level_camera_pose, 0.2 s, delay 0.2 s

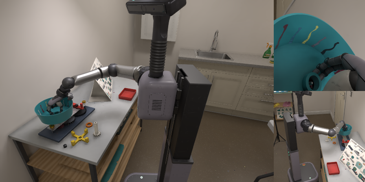R -467 558 735, 0 100 0, -91 0 -42, 29, tips 12 18 104, 20 60 105, 5 58 105, -9 34 50. Base. Camera 688, 2 47 88, 100 -3 0
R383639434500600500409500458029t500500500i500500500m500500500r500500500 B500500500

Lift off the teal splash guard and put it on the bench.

R383630434500600500409500458014t501516496i499491498m500493498r500501497
